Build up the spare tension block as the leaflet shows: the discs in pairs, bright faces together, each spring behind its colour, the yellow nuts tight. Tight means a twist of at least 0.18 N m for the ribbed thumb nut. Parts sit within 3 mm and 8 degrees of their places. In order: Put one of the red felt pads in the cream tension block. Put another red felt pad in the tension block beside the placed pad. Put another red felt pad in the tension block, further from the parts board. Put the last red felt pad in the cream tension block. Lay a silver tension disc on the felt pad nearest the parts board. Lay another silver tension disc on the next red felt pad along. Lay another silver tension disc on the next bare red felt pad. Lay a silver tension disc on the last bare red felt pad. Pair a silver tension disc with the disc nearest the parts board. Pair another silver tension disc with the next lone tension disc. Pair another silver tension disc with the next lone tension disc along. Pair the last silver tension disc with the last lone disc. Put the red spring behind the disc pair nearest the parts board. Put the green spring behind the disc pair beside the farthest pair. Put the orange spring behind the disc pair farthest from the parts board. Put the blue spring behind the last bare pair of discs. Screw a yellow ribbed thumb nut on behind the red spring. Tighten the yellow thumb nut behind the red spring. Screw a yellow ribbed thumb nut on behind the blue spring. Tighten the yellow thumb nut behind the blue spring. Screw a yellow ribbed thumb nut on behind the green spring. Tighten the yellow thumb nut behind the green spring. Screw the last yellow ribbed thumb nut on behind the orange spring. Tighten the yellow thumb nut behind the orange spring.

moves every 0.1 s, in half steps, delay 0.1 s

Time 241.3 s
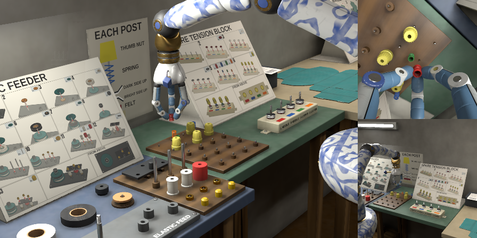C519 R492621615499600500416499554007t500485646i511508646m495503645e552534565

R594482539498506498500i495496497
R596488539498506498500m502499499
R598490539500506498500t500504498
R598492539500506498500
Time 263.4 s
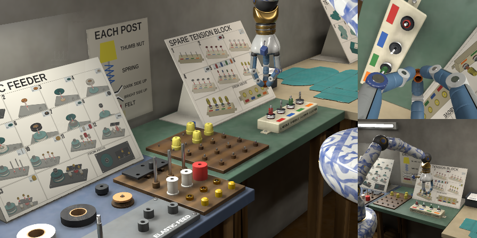C519 R564616664500600500424500565009t500488647i511506647m489507647e578522590

R591494548
R586496544
R574500539
R563506533
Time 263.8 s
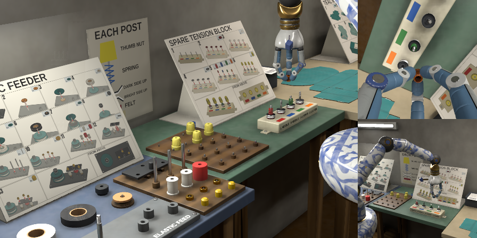C519 R583615674500600500424500565009t500488647i511506647m489507647e586524598

R544518523
R523526511
R509524505
R504518502
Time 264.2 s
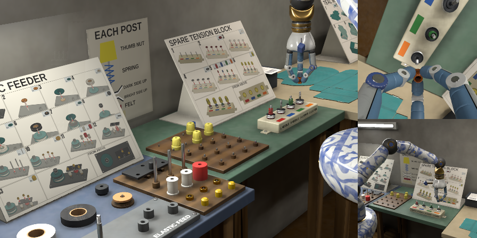C519 R589619677500600500424500565009t500488647i511506647m489507647e589527602

R502510500
R500504498
hold
hold
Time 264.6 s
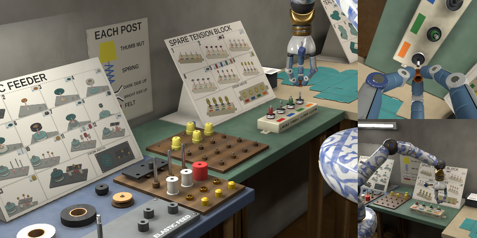C519 R589621677500600500424500565009t500488647i511506647m489507647e589527602

R500502500
R500506498
R498508498
R498510500
R500510500
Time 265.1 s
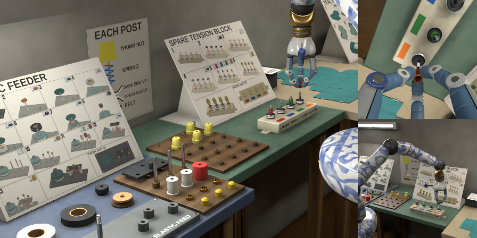C519 R589622677500600500424500565009t500488647i511506647m489507647e588528602

R500510500m504497498e494508501
R500510500e494508501
R500512500e496506504
R500518498
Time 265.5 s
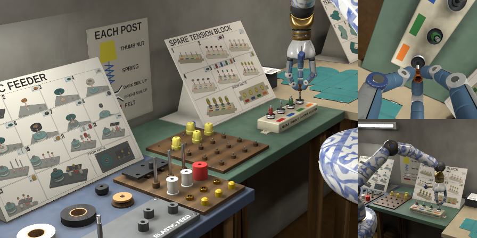C519 R589625677500600500424500565009t500488647i511506647m489506647e587529603

R500522498
R500524500
R500524500
R500518500
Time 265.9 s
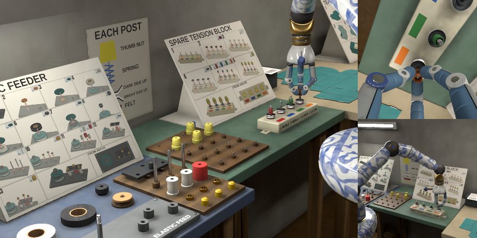C519 R589630677500600500424500565009t500488647i511507647m489506647e587531604

R500510500
hold
hold
hold
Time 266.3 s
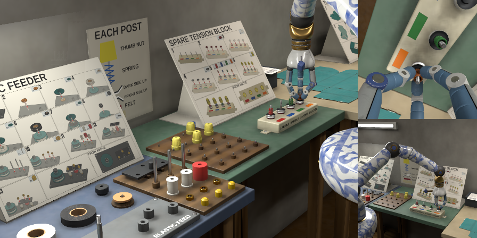C519 R589632677500600500424500565009t500488647i511507647m489506647e587532604

R500498500t500502499i496498498m503499499
R500496500t500501500i499500500m501500500
R500492500t500499500i501500500m499500500
R500486500t500498500i502501500m498501500
R500478500t500497499
R498472498t500497500i503501500m497502500
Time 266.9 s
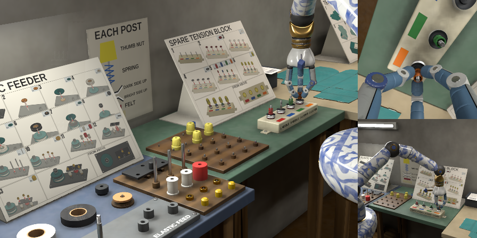C519 R589630677500600500424500565013t500486647i513507648m487507647e587530604

R492464495t500495500i505503500m496502500
R485462490i504502499
R468470478500498500500
R449480466500496500500
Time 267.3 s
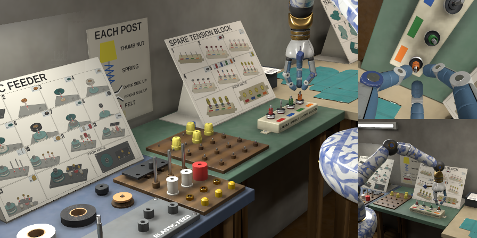C519 R587622675500600500424500565021t500482647i516509647m484509647e586526599

R436490459500492500500
R429498454498488500500
R421502449498486500500
R414504444500486498500i499500500e461492457
